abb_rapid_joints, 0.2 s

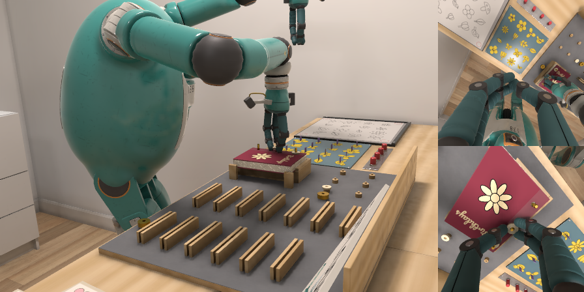R joints 59 67 -54 123 78 -91 -37, 369 -234 81, 0 -1 -100, -23 97 -1, 8, tips 0 -13 145, 12 13 146, -12 11 146. L joints 113 31 -66 74 -77 104 -21, 468 -18 336, 0 0 -100, -1 -100 0, 0, tips 0 5 144, 12 -2 146, -12 -2 146. Torso joints 479. Base. Camera 208 -1293 375, 1 97 -26, 100 -2 -5
T_ROB_R: MoveAbsJ [59.0,67.4,-53.9,123.0,78.0,-90.6,-37.1], vmax, fine, tool0;
T_ROB_R: g_MoveTo 8.3;
T_ROB_R: Set_thumb [0.0,-13.3,145.2];
T_ROB_R: Set_index [11.5,13.0,146.3];
T_ROB_R: Set_middle [-11.5,11.3,146.2];
T_ROB_L: MoveAbsJ [113.0,30.9,-66.5,73.8,-76.7,103.5,-20.9], vmax, fine, tool0;
T_ROB_L: g_MoveTo 0.0;
T_ROB_L: Set_thumb [0.0,4.8,143.7];
T_ROB_L: Set_index [11.5,-2.0,145.7];
T_ROB_L: Set_middle [-11.5,-2.0,145.7];
Set_torso [478.6];
Set_base [0.0,0.0,0.0];

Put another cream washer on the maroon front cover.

T_ROB_R: MoveAbsJ [58.9,67.4,-54.0,122.9,78.0,-90.6,-37.2], vmax, fine, tool0;
T_ROB_R: g_MoveTo 6.6;
T_ROB_L: MoveAbsJ [113.1,30.9,-66.5,73.8,-76.7,103.5,-21.0], vmax, fine, tool0;
T_ROB_L: Set_thumb [0.0,5.2,144.3];
T_ROB_L: Set_index [11.5,-4.0,145.8];
T_ROB_L: Set_middle [-11.5,-4.0,145.8];
